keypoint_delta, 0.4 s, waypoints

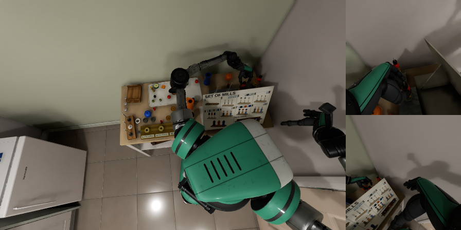R 433 632 217, -32 84 44, 90 13 42, 96, tips 15 -12 123, 21 106 124, 4 106 125, -13 107 122, -28 104 102. L 380 901 561, 11 89 -44, -96 -1 -27, 16, tips 15 -25 124, 15 -68 125, 6 -44 74, -10 -40 65, -22 -40 59. Base. Camera 1070, -9 93 36, 100 9 0

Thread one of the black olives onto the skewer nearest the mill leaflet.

R500500500t500500500 L500500500507501502493501498t500495500i500504500m500500500r500500500l501500499 B500500500
